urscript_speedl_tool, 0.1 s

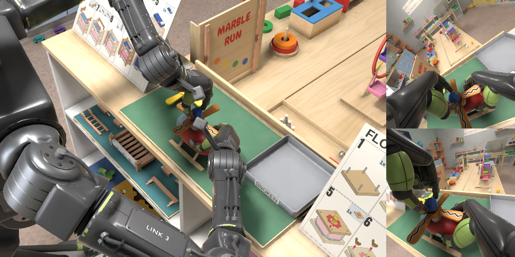R 31 918 810, -52 68 52, 69 -2 72, 44, tips 15 18 124, 21 77 125, 4 77 126, -12 72 122, -27 73 109. L 11 838 837, -1 100 0, -71 0 -70, 18, tips 14 -24 124, 15 -68 125, 6 -45 63, -10 -42 56, -22 -41 51. Base. Camera 994, 0 73 68, 100 0 0

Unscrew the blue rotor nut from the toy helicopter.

speedl(in_tool([0.000, 0.000, 0.000, 0.00, 0.00, 0.00]), a=5) # right
rq_move(179) # right
set_thumb([0.000, 0.000, 0.000]) # right
set_index([0.000, 0.000, 0.000]) # right
set_middle([0.000, 0.000, 0.000]) # right
set_ring([0.000, 0.000, 0.000]) # right
set_little([0.000, 0.000, 0.000]) # right
speedl(in_tool([0.007, -0.003, -0.001, -0.04, 0.05, 1.94]), a=5) # left
rq_move(207) # left
set_thumb([0.000, 0.000, 0.000]) # left
set_index([0.000, 0.018, 0.000]) # left
set_middle([0.000, 0.000, 0.000]) # left
set_ring([0.000, 0.000, 0.000]) # left
set_little([0.000, 0.000, 0.000]) # left
set_base([0.000, 0.000, 0.00])
